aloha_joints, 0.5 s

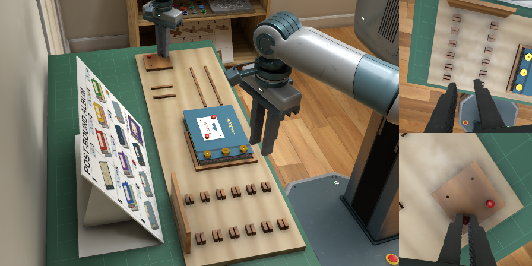R joints 74 60 -85 91 -99 81 -9, 610 -448 43, 0 0 -100, 64 -77 0, 11. L joints 99 49 -91 106 -83 94 -107, 584 271 246, 0 0 -100, 25 -97 0, 29. Torso joints 753. Base. Camera 959 926 924, -25 -71 -66, -95 31 3
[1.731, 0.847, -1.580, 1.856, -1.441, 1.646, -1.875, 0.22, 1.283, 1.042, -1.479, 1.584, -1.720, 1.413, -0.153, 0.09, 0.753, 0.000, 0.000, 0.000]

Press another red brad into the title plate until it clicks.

[1.731, 0.848, -1.580, 1.856, -1.441, 1.646, -1.875, 0.22, 1.314, 1.034, -1.468, 1.625, -1.709, 1.457, -0.108, 0.00, 0.753, 0.000, 0.000, 0.000]
